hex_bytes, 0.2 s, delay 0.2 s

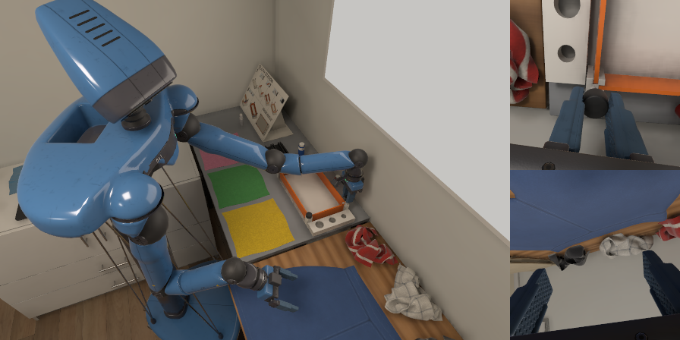R 85 998 446, 82 57 -6, 7 0 100, 94. L 358 1031 874, 0 100 0, -26 0 97, 25. Base. Camera 1133, -3 70 71, 100 4 0

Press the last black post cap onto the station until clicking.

80080080080080080000080880380B800800800FFF800800800
